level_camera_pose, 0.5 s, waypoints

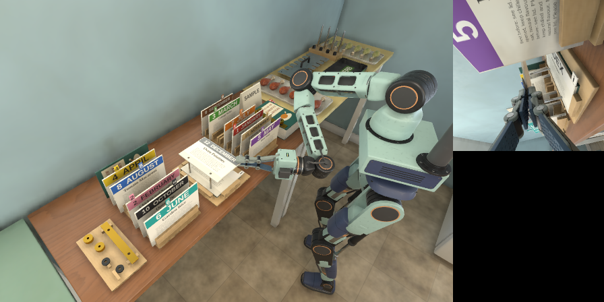R 67 661 637, -100 0 8, 0 100 0, 3. Base. Camera 744, 2 69 72, 100 -2 0
R517665409400500508500600500003 B500500500

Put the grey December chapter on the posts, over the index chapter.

R517674409400506508506600507000
